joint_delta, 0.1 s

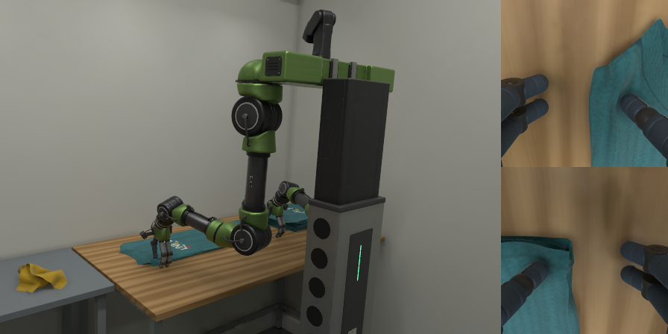R joints 16 -6 107 16 -61 156, 490 -311 830, 4 0 -100, -100 -8 -4, 61, tips 0 -40 146, 12 38 147, -12 39 147. L joints 15 -6 107 16 -61 157, 490 301 829, 5 0 -100, 99 -9 5, 61, tips 0 40 145, 12 -38 147, -12 -38 147. Torso joints 659. Base. Camera -837 1094 1449, 72 -67 -16, -67 -74 5

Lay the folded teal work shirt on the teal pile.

R500500501498494502500t500499500i500501500m500500500 L498500502493494505499t500500500i500500500m500500500 B500500500
